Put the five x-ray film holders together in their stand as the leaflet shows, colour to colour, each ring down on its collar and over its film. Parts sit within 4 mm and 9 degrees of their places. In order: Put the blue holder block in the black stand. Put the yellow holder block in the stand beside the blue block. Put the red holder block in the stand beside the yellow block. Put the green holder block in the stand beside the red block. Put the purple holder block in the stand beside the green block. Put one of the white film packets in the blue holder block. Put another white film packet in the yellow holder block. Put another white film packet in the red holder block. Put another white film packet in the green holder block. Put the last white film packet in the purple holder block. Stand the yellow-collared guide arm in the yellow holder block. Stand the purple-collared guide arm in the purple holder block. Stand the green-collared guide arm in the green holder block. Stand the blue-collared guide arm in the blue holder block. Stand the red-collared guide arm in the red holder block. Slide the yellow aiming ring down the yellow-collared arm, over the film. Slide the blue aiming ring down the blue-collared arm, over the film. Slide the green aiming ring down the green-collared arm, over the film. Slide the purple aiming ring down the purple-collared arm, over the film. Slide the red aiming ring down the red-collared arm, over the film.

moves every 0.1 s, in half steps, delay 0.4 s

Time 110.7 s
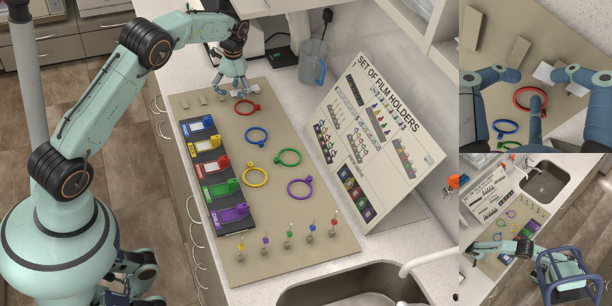C548 R505766558500600498596501529044t500470633i527515633m474515633e452675496

R500504500503498500500
R499512499
R499516499
R499518499
R499514499
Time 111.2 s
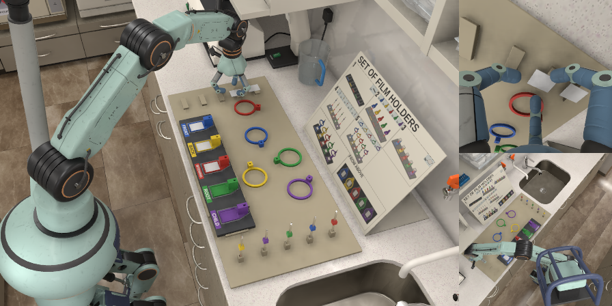C548 R504767562500600500596500529044t500470633i527515633m474515633e452677498

R500508500
Rt500509500i490494500m510494500
R500504500500500500500
R501502501t500511500i490494500
Rt500500499i499500498m501500498
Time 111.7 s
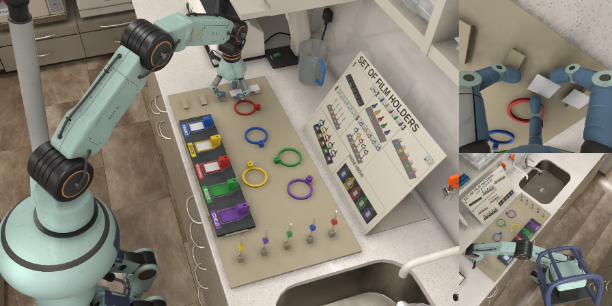C548 R504770561500600501595500530044t500470633i526515632m474515632e453677498

R500504500
R501504501
hold
hold
hold
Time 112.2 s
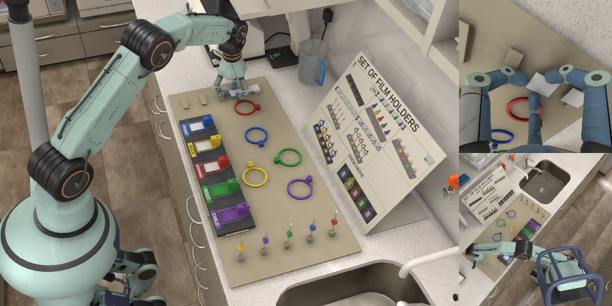C548 R504770562501600501595499530030t500479632i522511633m478511633e453678498

Ri498500500
hold
hold
hold
hold
hold
